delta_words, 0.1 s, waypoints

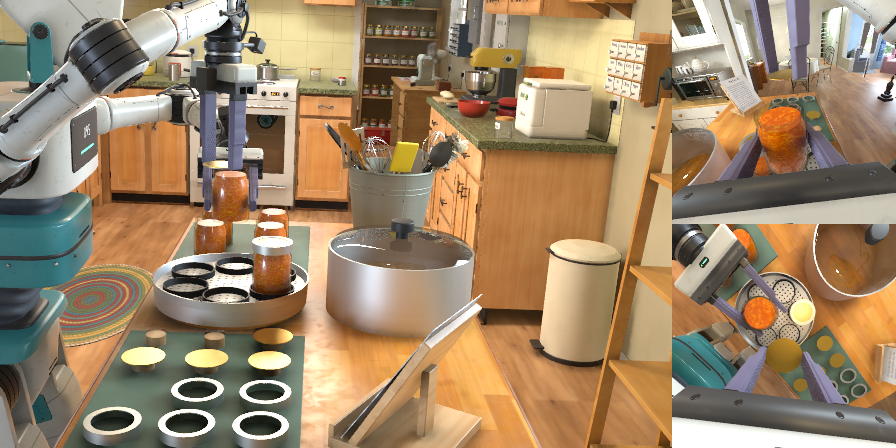R -187 266 1390, 0 100 0, 71 0 -71, 64. L -180 360 1459, 12 34 -93, -99 -1 -13, 71. Camera 561, 1 26 97, 100 -5 0

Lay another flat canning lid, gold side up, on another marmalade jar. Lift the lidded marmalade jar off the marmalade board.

R left 1 down 1 away 14 ccw 3 close 10 L left 3 near 27 cw 2 close 10
